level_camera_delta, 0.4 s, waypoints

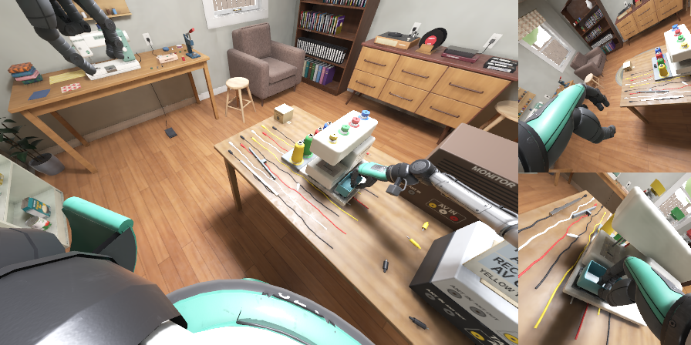R 371 560 393, -5 100 7, -59 -8 81, 0, tips 14 40 124, 24 52 125, 5 53 125, -10 43 56, -22 42 51. L -272 97 339, 5 99 13, -34 13 -93, 40, tips 15 -19 125, 24 -74 126, 6 -74 125, -10 -40 66, -21 -40 59. Base. Head 20 48. Camera 645, -1 77 64, 100 2 0

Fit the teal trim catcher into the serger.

R500502500507500502500t504522490i496487494m500491495r500499500l501500501 L500499499500500500501t500500500i500499500m500500500r500500500l500500500 B500500500 E498500
